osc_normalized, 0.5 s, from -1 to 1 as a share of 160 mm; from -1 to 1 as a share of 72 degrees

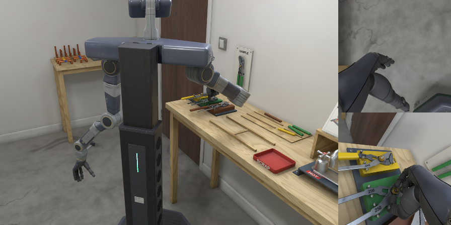R 617 -186 893, 3 -1 -100, 100 -4 3, 10, tips 17 29 106, 17 65 108, 6 43 74, -10 40 66, -22 39 59. L 107 468 496, -9 -47 -88, -15 -87 48, 96, tips 15 12 123, 21 -106 124, 4 -106 125, -13 -107 122, -28 -104 102. Base. Camera -1187 -453 1612, 87 26 -41, 29 -96 0

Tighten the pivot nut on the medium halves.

[0.014, 0.005, -0.004, 0.006, 0.000, 0.596, 0.78, 0.000, 0.000, 0.000, 0.000, 0.000, 0.000, 0.000, 0.000, 0.000, 0.000, 0.000, 0.000, 0.000, 0.000, 0.000, 0.000, 0.000, 0.000, 0.000, 0.000, 0.000, -1.00, 0.000, 0.000, 0.000, 0.000, 0.000, 0.000, 0.000, 0.000, 0.000, 0.000, 0.000, 0.000, 0.000, 0.000, 0.000, 0.000, 0.000, 0.000]
